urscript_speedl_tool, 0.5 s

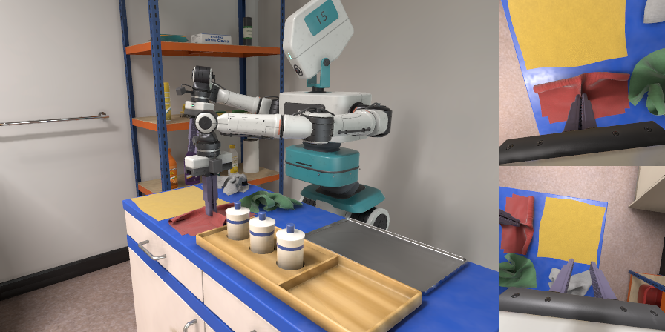R -196 247 1263, -13 99 -11, -60 0 80, 40. L -116 375 990, 0 100 0, 79 0 61, 3. Base. Camera 404, 0 24 97, 100 1 0

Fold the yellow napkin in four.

speedl(in_tool([0.000, 0.000, 0.000, 0.00, 0.00, 0.00]), a=5) # right
rq_move(176) # right
speedl(in_tool([-0.001, -0.001, -0.067, -0.01, 0.01, 0.00]), a=5) # left
rq_move(255) # left
set_base([0.000, 0.000, 0.000])
